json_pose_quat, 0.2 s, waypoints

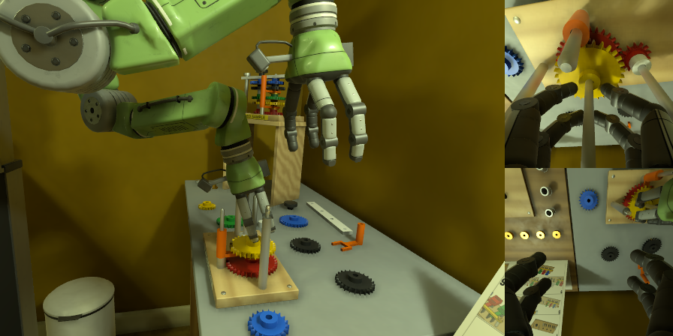R 449 -199 289, 17 0 -99, 0 100 0, 100, tips 18 -58 146, 18 58 146, -18 58 146, -18 -58 146. L 419 -41 100, 34 -5 -94, 16 99 0, 26, tips 19 21 147, 18 -21 147, -18 -10 143, -18 9 143. Base. Camera 250 -573 335, 25 95 -20, 97 -25 5
{"right": {"position": [0.449, -0.199, 0.289], "rotation": [0.086, 0.002, 0.996, 0.000], "gripper": 0.100, "thumb": [0.018, -0.058, 0.146], "index": [0.018, 0.058, 0.146], "middle": [-0.018, 0.058, 0.146], "ring": [-0.018, -0.058, 0.146]}, "left": {"position": [0.419, -0.041, 0.100], "rotation": [0.172, 0.080, 0.982, -0.013], "gripper": 0.026, "thumb": [0.019, 0.021, 0.147], "index": [0.018, -0.021, 0.147], "middle": [-0.018, -0.010, 0.143], "ring": [-0.018, 0.009, 0.143]}, "base": [0.000, 0.000, 0.000]}

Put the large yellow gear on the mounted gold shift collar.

{"right": {"position": [0.448, -0.199, 0.289], "index": [0.018, 0.058, 0.147], "middle": [-0.018, 0.058, 0.147], "ring": [-0.018, -0.057, 0.147]}, "left": {"position": [0.419, -0.041, 0.144], "gripper": 0.035, "thumb": [0.019, 0.025, 0.147], "index": [0.018, -0.026, 0.147], "middle": [-0.018, -0.022, 0.145], "ring": [-0.018, 0.022, 0.145]}}
